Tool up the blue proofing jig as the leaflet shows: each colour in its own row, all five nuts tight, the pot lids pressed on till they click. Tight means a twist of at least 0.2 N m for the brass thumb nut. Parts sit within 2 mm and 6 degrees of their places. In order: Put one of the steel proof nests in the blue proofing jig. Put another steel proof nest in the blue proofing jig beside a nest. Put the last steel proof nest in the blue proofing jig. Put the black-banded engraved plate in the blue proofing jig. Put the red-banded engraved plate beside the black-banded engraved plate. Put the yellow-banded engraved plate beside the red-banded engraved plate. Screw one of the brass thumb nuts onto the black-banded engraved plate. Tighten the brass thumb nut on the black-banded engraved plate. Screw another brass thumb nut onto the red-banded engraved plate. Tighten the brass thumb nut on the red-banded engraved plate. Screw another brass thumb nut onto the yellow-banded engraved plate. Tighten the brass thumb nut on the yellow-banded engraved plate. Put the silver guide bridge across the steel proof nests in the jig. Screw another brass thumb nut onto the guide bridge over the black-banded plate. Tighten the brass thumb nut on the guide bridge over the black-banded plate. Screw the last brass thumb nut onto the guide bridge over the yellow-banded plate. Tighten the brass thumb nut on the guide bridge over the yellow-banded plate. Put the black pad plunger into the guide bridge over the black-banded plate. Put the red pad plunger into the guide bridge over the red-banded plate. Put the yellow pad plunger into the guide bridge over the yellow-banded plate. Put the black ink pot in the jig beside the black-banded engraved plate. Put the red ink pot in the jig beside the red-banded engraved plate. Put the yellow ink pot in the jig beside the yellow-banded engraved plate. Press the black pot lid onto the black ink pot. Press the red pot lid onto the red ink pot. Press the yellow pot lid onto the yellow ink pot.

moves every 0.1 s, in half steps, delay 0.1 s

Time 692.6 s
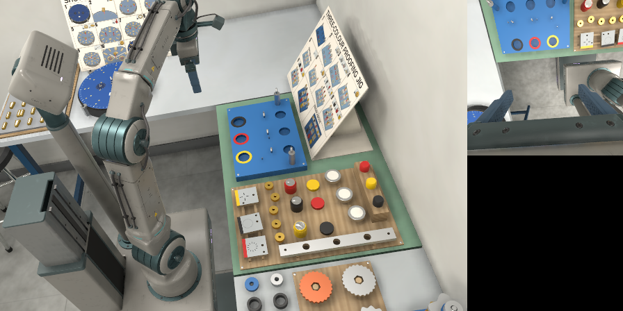C549 R451680473500600499509499400110e421653397

hold
R500496500
R500486500e500486500
R500474500e500472500
R500460500e500460500
R500450500e502458502
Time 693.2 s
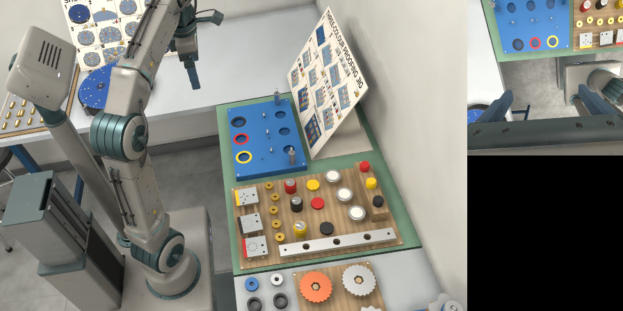C549 R451676474500600499509499400110e421650397

R500446500e502456502
R500450498e502456502
R500454498e500456500
R500456500e500456500
R500458500e500456500
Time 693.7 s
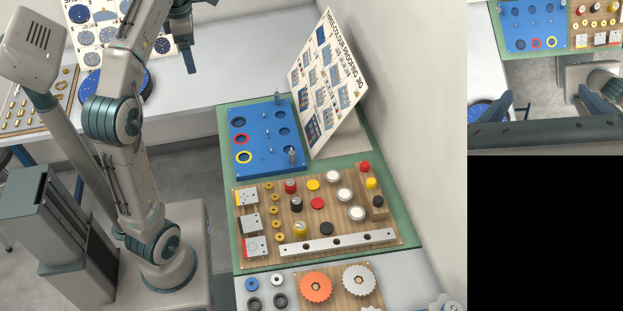C549 R451663473500600499509499400110e421639398

R500458500e500456500
R500458500e500456500
R500456500e500456500
R500458500e500456500
R500458500e500456500
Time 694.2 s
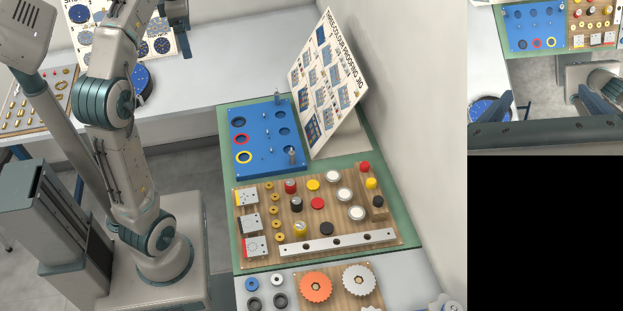C549 R451652474500600499509499400110e421628398

R500456500e500456500
R500460498e498456498
R500472498e497458495
Re497476495
R500496500
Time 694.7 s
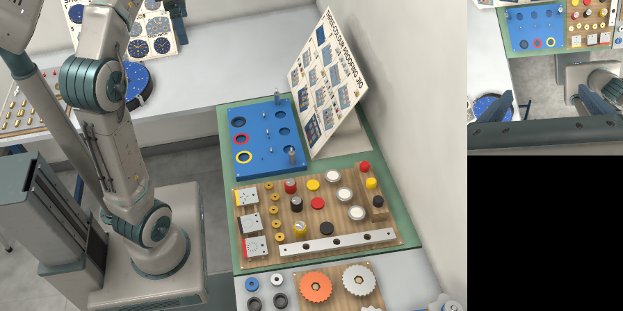C549 R451643473500600499509499400110e421616397

hold
hold
hold
hold
B493500500
B480500500
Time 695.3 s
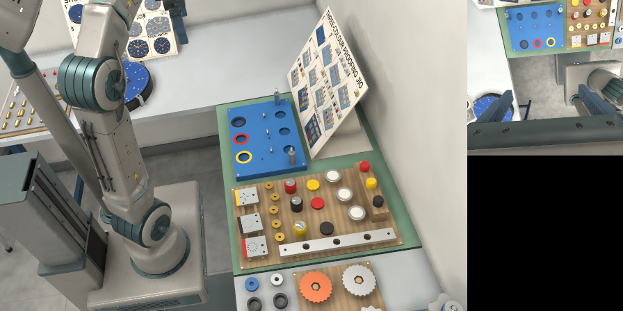C549 R451643473500600499509499400110e421615397

B467500500
B464500500
B474500500
hold
hold
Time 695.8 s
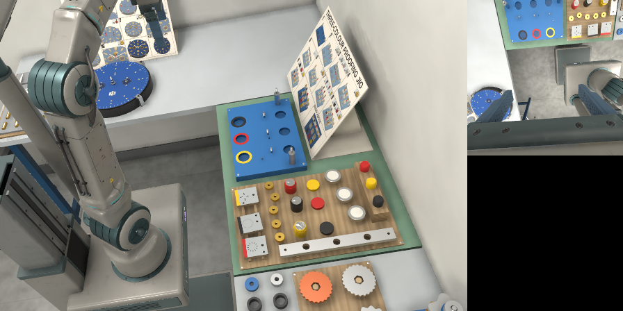C549 R437643472500600500509500400110e407615396

hold
hold
hold
hold
hold
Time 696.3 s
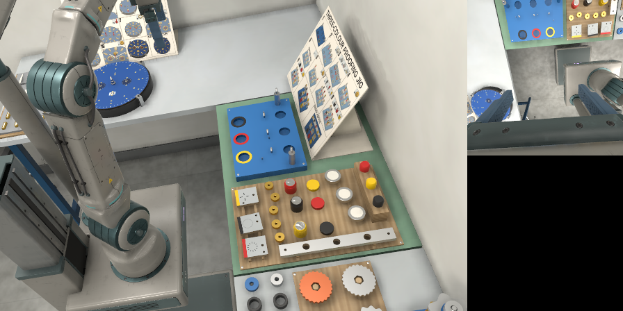C549 R438643472500600499509499400110e407615396

hold
R523522491
R551544481
R572560471
R579566468
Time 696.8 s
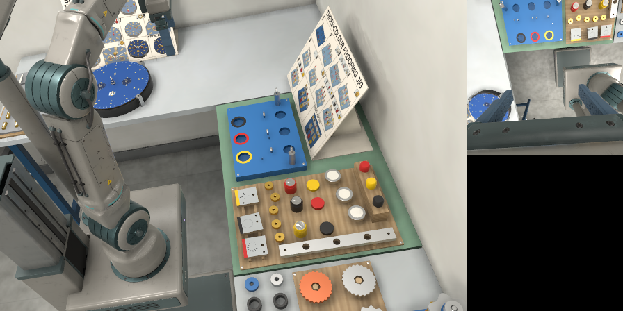C549 R444649470500600499509499400110e407615394

R583572469
R585574469
R585572469
R583572469
R583572467
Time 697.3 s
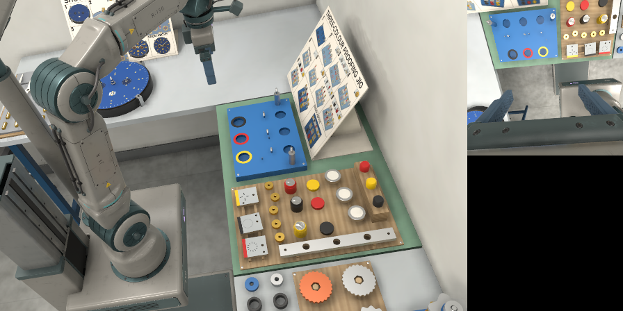C549 R466668461499600499509500400110e410615393

R585574467
R585572469
R585572469
R583572467
R583574467500500498460
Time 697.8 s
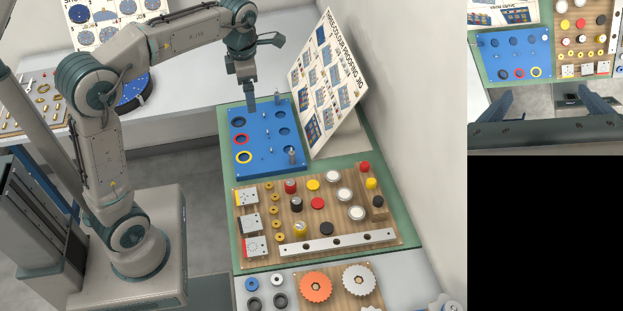C549 R488687453499600499509500400110e418617398

R585572469500500498460
R585572469500500498464
R585572469
R585572467
R585574467
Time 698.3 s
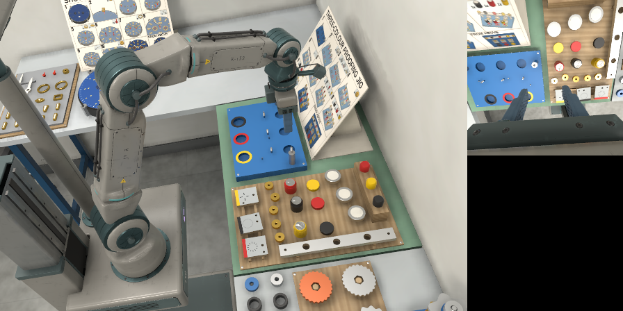C549 R509706444500600500509500400056e433622404

R585574469
R584574473
R583574481
R572584492
R557592500
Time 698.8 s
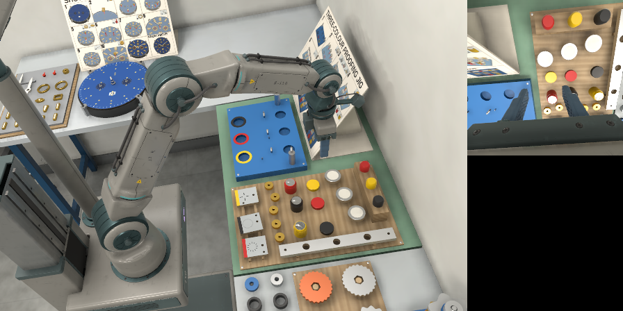C549 R531726437500600500509500400056e452633408

R536598505
R518594502
R506576503
R504550503
R502526502
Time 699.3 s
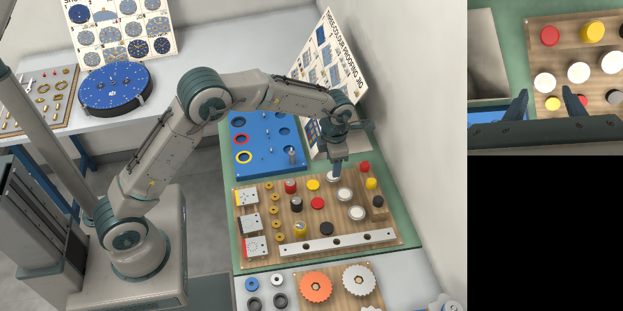C549 R538748438500600500509500400056e465645413

hold
hold
hold
R498520498500502500500
R499540496
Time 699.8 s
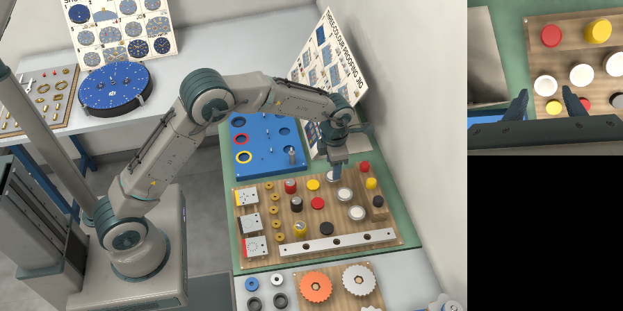C549 R538750438500600500509500400056e466646413

R498546498
R500534500
R498518500
hold
hold
